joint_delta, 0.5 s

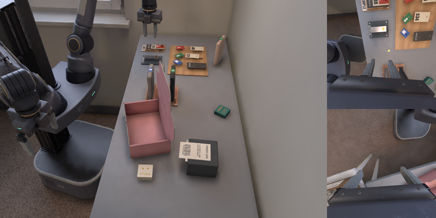R joints 30 1 2 84 -18 85 -27, 342 -463 203, 0 0 -100, 0 100 0, 110. L joints -1 13 9 81 -22 90 -75, 441 260 223, 0 0 -100, 100 9 0, 38. Torso joints 385. Base. Camera 894 -879 876, -23 69 -69, 95 32 0

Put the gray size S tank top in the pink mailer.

R500499500501500500500500 L500499500501500500500500 B581377549
